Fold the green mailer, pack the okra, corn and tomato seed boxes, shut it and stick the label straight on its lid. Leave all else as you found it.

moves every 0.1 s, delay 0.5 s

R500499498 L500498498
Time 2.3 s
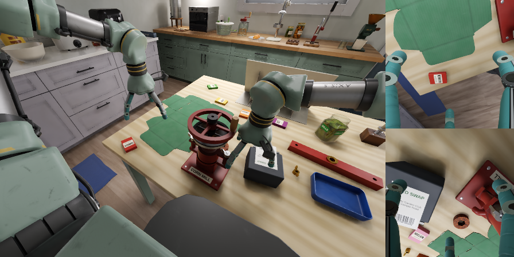C543 R544601325501600500412500547142t500418647i571541647m429541647e594525279 L453583365500600500588500453142t500582647i571459647m429459647e407501316 E528542

hold
L497497499500499500500
L493496500501497500500
L487495501502494500500
L481493501502491500500
L474491501502487500500e484505491
L468490501503485500500e480507489
L463490501503482500500e476509486
L459491500503480499500e473511484
L455493498502477499500e471513482
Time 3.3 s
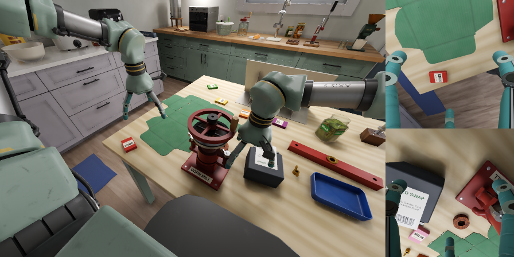C543 R544602325501600500412501547142t500418647i571541647m429541647e594525279 L450583366500600501590500456142t500582647i571459647m429459647e405501314 E528542

L452496497502475498500e469517481
L451499495501473498500e468521481
L451503493501472497500e467526481
L453507492500471497500e468530482
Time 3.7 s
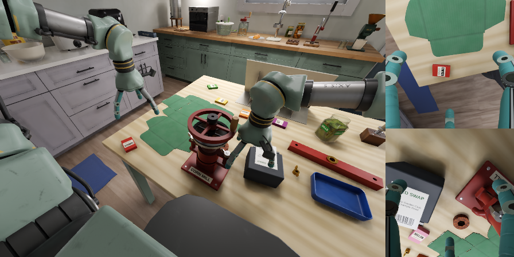C543 R544601325500600500412501547142t500418647i571541647m429541647e594525279 L440580367500600504596501471142t500582647i571459647m429459647e398503309 E528542

L456512490499470496500e469534484
L461518490498470496500e471539487
L467522490496470495500e474543491
L473526491495471495500e478546495
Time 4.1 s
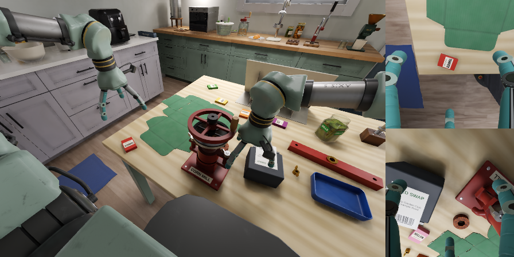C543 R544601325500600500412501547142t500418647i571541647m429541647e595525279 L425579367502600506600498498142t500582647i571459647m429459647e387509302 E528542

L481529492494472495500e482548499
L489531494494473495500e486550503
R501498499 L497532497494474495500e491550509
L505531500493476496500e496550514
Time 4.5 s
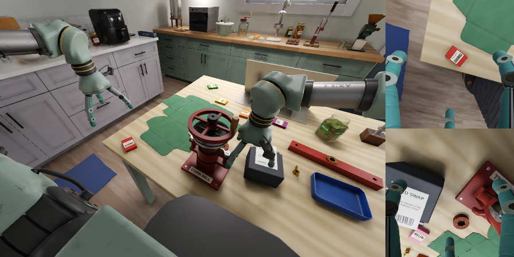C543 R544602325500600500412500547142t500418647i571541647m429541647e595525279 L412583364505600506595494530142t500582647i571459647m429459647e377521297 E528542

L512529503493478497500e501548519
L519526506493480498500e506545524
L525521509494481499500e511540528
L529517511494482500500e515536530
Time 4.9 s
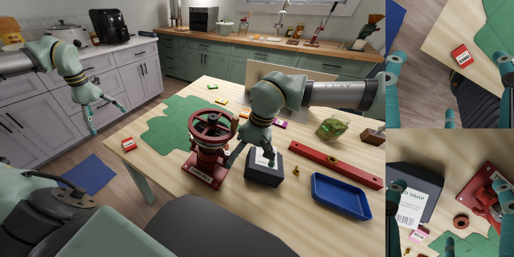C543 R544601325500600500412501547142t500418647i571541647m429541647e595525279 L406593362510599502581491558142t500582647i571459647m429459647e372535296 E528542

Re497501502 L532512513495483502500e519531532
L534507514496485503500e521526533
L535501515498486504500e523518534
L535496516499487504500e525512533
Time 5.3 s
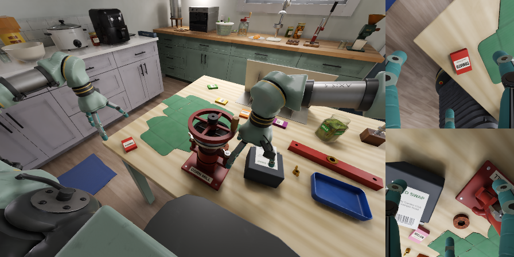C543 R544601325501600500412501547142t500418647i571541647m429541647e595525279 L409602363514599497564493577142t500582647i571459647m429459647e372549302 E528542

L534493516500488505500e525507531
L532490515500489505500e526503530
L530487514501490505500e525499528
L527485513502491505500e524497525
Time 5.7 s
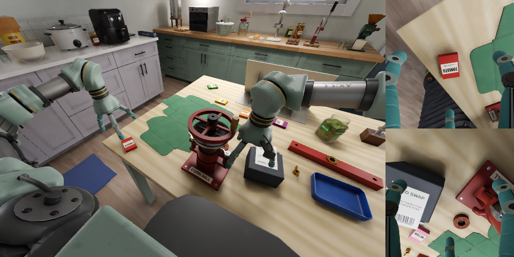C543 R544601325501600500412501547142t500418647i571541647m429541647e595525278 L419607368513599494549499587142t500582647i571459647m429459647e378557311 E528542

L524484512502491505500e522495522
L521484510503492505500e520495519
L518485508503493505500e518493517
L515487506503494504500e515493514
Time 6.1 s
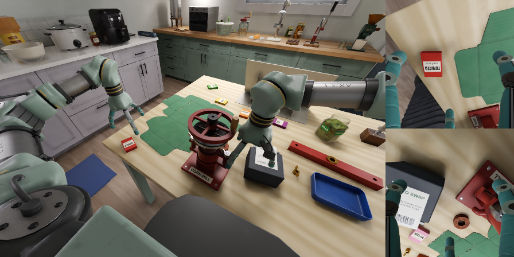C543 R544601325501600500412501547142t500418647i571541647m429541647e595525278 L429605373509599495537502593142t500582647i571459647m429459647e385559320 E528542

L512488505502496503500
L508491503502497502500
L505494501501498501500
L503496500
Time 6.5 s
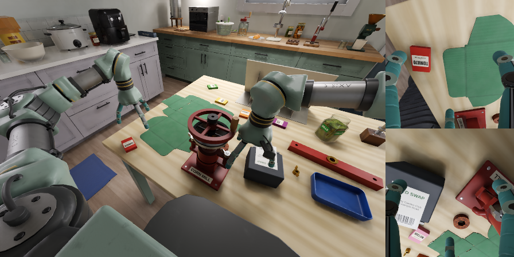C543 R544601325501600500412501547142t500418647i571541647m429541647e595525278 L436601377504600497528502596142t500582647i571459647m429459647e391557326 E528542

hold
hold
hold
hold
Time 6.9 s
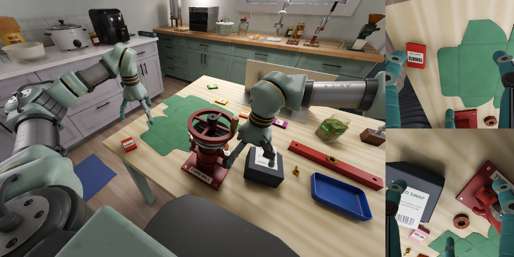C543 R544601325501600500412501547142t500418647i571541647m429541647e594525278 L439598379500600500523500597142t500582647i571459647m429459647e394555328 E528542

hold
L500497497
hold
hold
L501497498
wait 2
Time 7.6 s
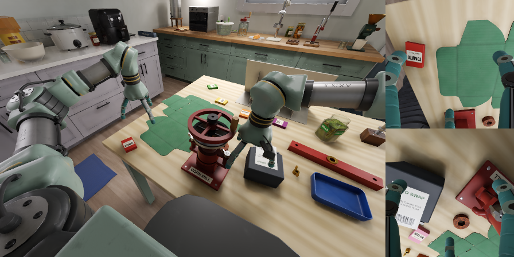C543 R544601325501600500412501547142t500418647i571541647m429541647e595525278 L440598379500600500523500597142t500582647i571459647m429459647e394555328 E528542

hold
L503501499t500499500i499501500m501500500
L515514503t500491500i492505500m508505500
L529530507t500494501i495503502m506503502
L541543510t500485504i481511505m519511505
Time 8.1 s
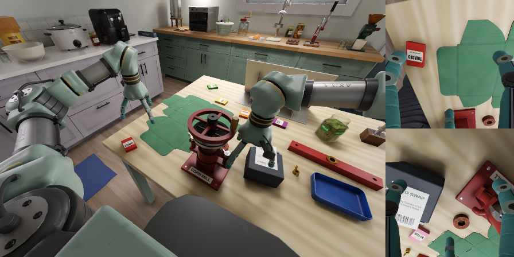C543 R544601325501600500412501547142t500418647i571541647m429541647e595525278 L440597379500600500523500597142t500582647i571459647m429459647e394555328 E528542

L546549511t500498499i497501499m503502499
L541551510i501499498m499500498
L532549507t500503498i505497497m495497497
L520543504t500498500i497502500m503502500
L510536501t500484502i478513501m522512501
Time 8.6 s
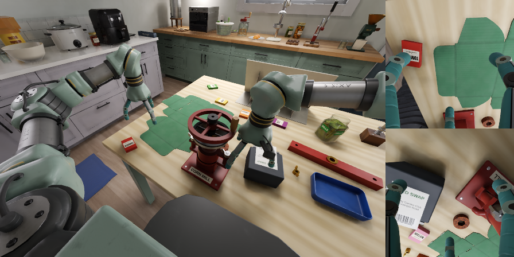C543 R544601325501600500412501547142t500418647i571541647m429541647e595525279 L445602381500600500523500597134t500575647i565463648m435462648e399559331 E528542

L504525499t500499499i500500499m499500499
L501517498t500504499
L501510499i512493498m488493498
L500506499
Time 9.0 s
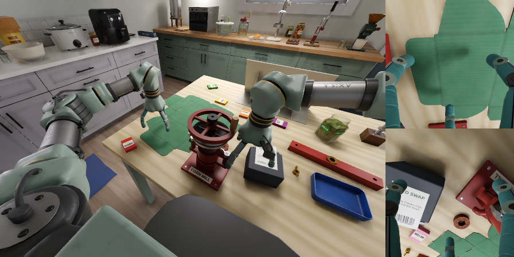C543 R544602325500600500412501547142t500418647i571541647m429541647e594525278 L457618384500600500523500597127t500572647i562464647m438465647e406567336 E528542

hold
hold
hold
hold
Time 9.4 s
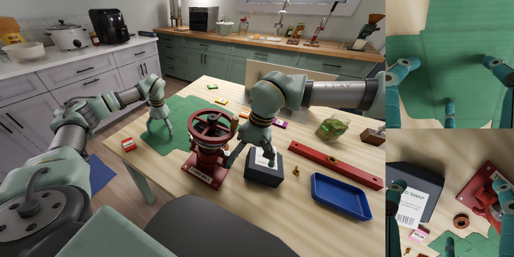C543 R544601325501600500412501547142t500418647i571541647m429541647e594525278 L459627384500600500523500597120t500570647i558467647m441467647e407571335 E528542

hold
L496501501
L490502506
L482502512i502500500
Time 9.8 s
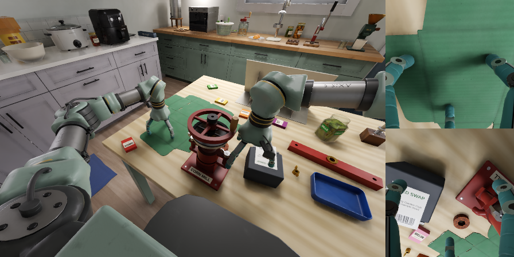C543 R544601325501600500412501547142t500418647i571541647m429541647e594525279 L459628385500600500523500597125t500571647i561465647m439465647e407571336 E528542

L475502517
L470502521
L468502523500501500500t500499500i502502501
L466502525m501501501
L465502526500500500500i500502500m502501501
L464502526i499500500m503502501
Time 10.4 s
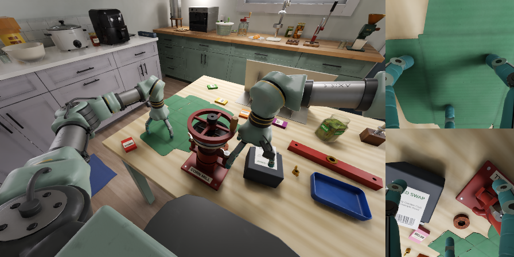C543 R544601325500600500412500547142t500418647i571541647m429541647e594525279 L456628387500600500523500597127t500571647i561463646m438464646e407570336 E528542

L465502526500497501500t500497501i497501501m506503502
R500499499 L466502524500495501500t500493501i492504502m511506502
L469502521500491502500t500492502i490505502m513508503
L473503515500489502500t500493501i491506502m514508503
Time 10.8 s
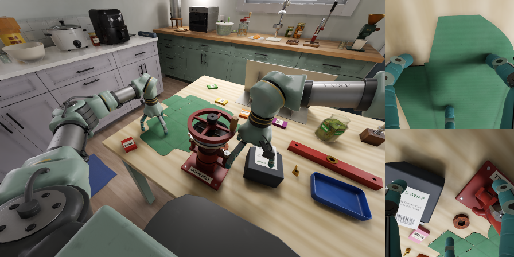C543 R544601325501600500412501547142t500418647i571541647m429541647e594525279 L447628394501600500523500597128t500571646i563464647m436463646e407569336 E528542

L480503508501488501500t500506499i506499498m499500500
L486503502501489501500i511497497
Li513496497
Li509497498
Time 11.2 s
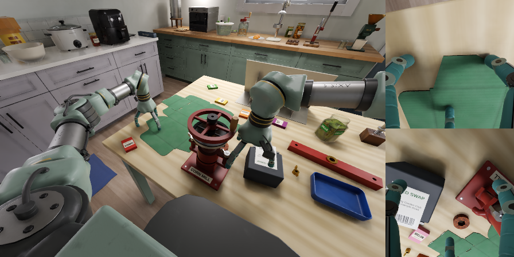C543 R544601325501600500412500547142t500418647i571541647m429541647e594525279 L436628403501600500520500598121t500566647i558465648m438464647e409568338 E528542

Li505498499m504504501
Li499500501m505505502
Li496501501m506505502
Lm507506502
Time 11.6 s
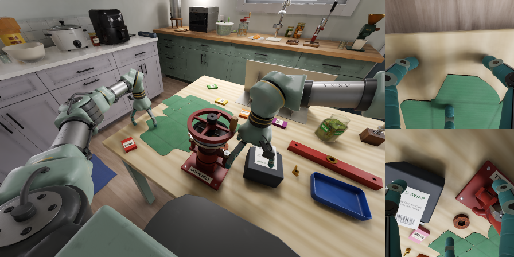C543 R544602325501600500412501547142t500418647i571541647m429541647e594525279 L431629405501600499508501600126t500570647i560466647m436462646e410568338 E528542

L500495499t500509500i505496500m498501503
L500489499t500510500i509494500m496499503
L507483494501501502500t500509500i508495500m495499502
L521477484501503501500i502499500m496499500
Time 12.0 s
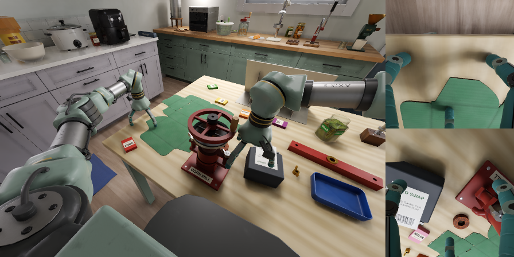C543 R544601325500600500412501547142t500418647i571541647m429541647e594525279 L430629405501600499507501600132t500571646i565464646m435462645e410568338 E528542

L535478474501506501500t500501500m498499499
L544484466501507501500
L548492463500507501500m500499499
L549497462500507501500
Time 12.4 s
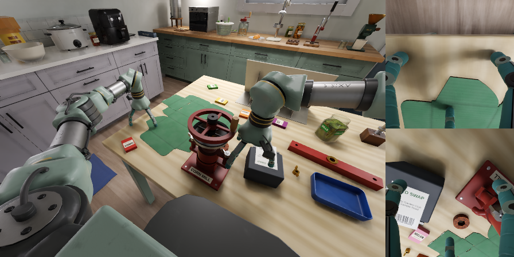C543 R544602325501600500412501547142t500418647i571541647m429541647e594525278 L431627405500600500506500600142t500581646i572458646m430461648e409567337 E528542

L546501465500507500500
L541505468500506500500
L532510475500505500500
L521515483499504500500
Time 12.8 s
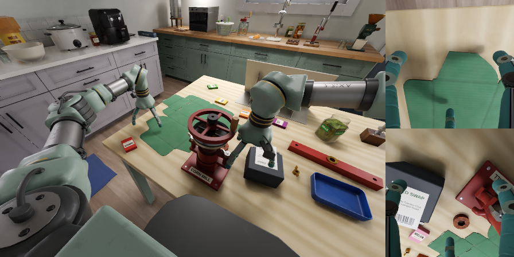C543 R544601325501600500412501547142t500418647i571541647m429541647e594525278 L442622397499600501513499599142t500582646i571459646m429460647e406565336 E528542

L512516490
L506514495
L502511498500501500500
L501507499
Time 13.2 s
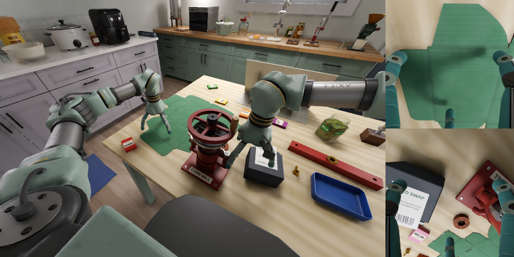C543 R544601325501600500412501547142t500418647i571541647m429541647e594525278 L455623387498600501520499598142t500582646i571459646m429459646e407567336 E528542

L500506499
L500505498
hold
Lm501500501
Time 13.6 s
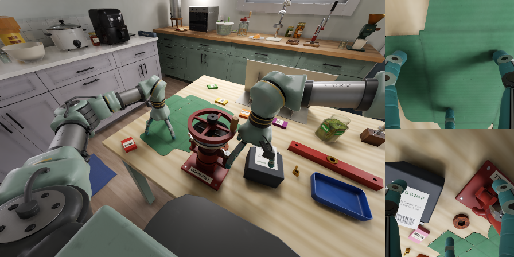C543 R544602325501600500412501547142t500418647i571541647m429541647e594525278 L459628385499600500522500598142t500582646i571459646m429459646e408570336 E528542

Li500500501
hold
hold
L496504501m501501501
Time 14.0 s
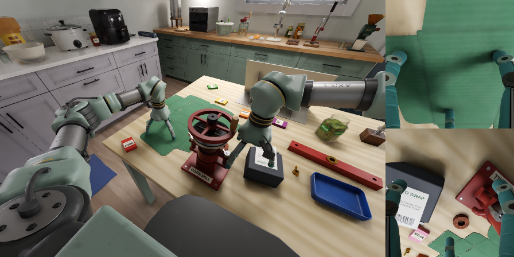C543 R544601325501600500412501547142t500418647i571541647m429541647e594525279 L459629385500600500522500597142t500582646i571459646m429459646e408570336 E528542

L490504506
L482503512
L475502517
L475502517
L482502511t500499501m504503502
Lm504504502
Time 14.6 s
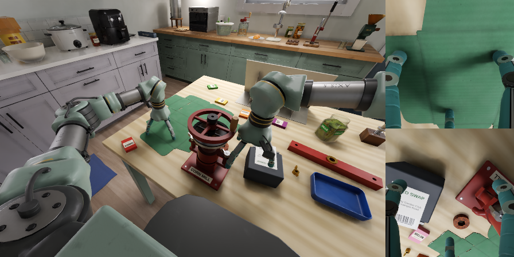C543 R544602325500600500412500547142t500418647i571541647m429541647e594525279 L458628386500600500522500597142t500582646i570458647m428458646e408570336 E528542

L495502501i501501499m505505502
hold
Li501501499m505505502
Lm505505502
